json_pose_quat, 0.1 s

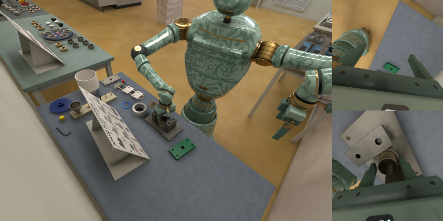R 456 -105 52, 0 0 -100, 84 -54 0, 56. L 435 389 329, 0 1 -100, 100 0 0, 110. Base. Camera 1009 191 792, -61 -32 -73, -53 85 7
{"right": {"position": [0.456, -0.105, 0.052], "rotation": [0.000, -0.877, -0.480, 0.001], "gripper": 0.056}, "left": {"position": [0.435, 0.389, 0.329], "rotation": [0.003, -0.707, -0.707, -0.003], "gripper": 0.110}, "base": [0.000, 0.000, 0.000]}

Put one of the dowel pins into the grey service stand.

{"right": {"position": [0.457, -0.110, 0.087], "rotation": [0.000, -0.879, -0.478, 0.001]}, "left": {"rotation": [0.003, -0.708, -0.706, -0.003]}}
